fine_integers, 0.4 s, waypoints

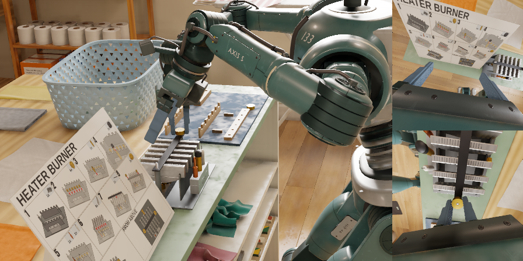R 453 -91 112, 0 1 -100, 97 26 1, 24. L 386 336 313, 47 -3 -88, -7 -100 -1, 110. Base. Camera 88 1441 792, 19 -90 -40, -98 -18 -5
45337,-9076,11190,-19076,-24932,-131,2421,38634,33629,31283,30363,-1078,7583,11000,0,0,0

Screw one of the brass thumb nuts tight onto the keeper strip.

45330,-9074,11191,-19899,-24283,-134,0,38631,33625,31285,30364,-1078,7583,11000,-1,1,0
